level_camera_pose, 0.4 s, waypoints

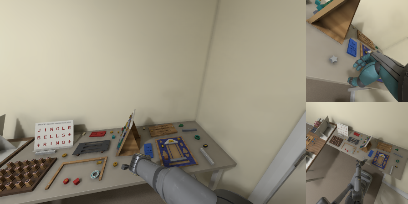R -37 561 376, 0 100 1, 29 -1 96, 31, tips 13 18 104, 20 61 106, 5 61 105. Base. Camera 643, 0 39 92, 100 0 0
R491640344500600501529499596031t500500500i500500500m500500500 B500500500

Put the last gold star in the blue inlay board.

B522538500
